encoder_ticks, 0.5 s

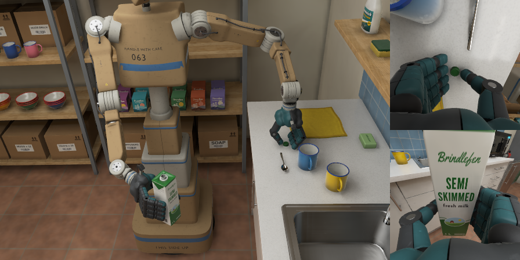R joints 41 -6 24 103 -42 -29, 684 120 924, 54 82 -21, 84 -55 1, 63, tips 0 -45 180, 43 43 183, 14 43 183, -14 43 183, -43 43 183. L joints -17 73 91 74 -73 90, 300 639 940, 0 0 -100, 7 -100 0, 29, tips 0 27 180, 43 -28 183, 14 -28 183, -14 -28 183, -43 -28 183. Torso joints 670. Camera 1747 370 2034, -81 -9 -58, -6 100 -7
2513,1980,2321,3220,1573,1718,63,0,-45,180,43,43,183,14,43,183,-14,43,183,-43,43,183,1850,2880,3082,2885,1217,3071,29,0,27,180,43,-28,183,14,-28,183,-14,-28,183,-43,-28,183,670

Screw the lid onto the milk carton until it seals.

2513,1980,2324,3216,1573,1722,48,0,-25,175,43,32,181,14,32,181,-14,33,181,-43,32,181,1849,2863,3131,2849,1201,3119,29,0,29,180,43,-26,183,14,-26,183,-14,-26,183,-43,-26,183,670
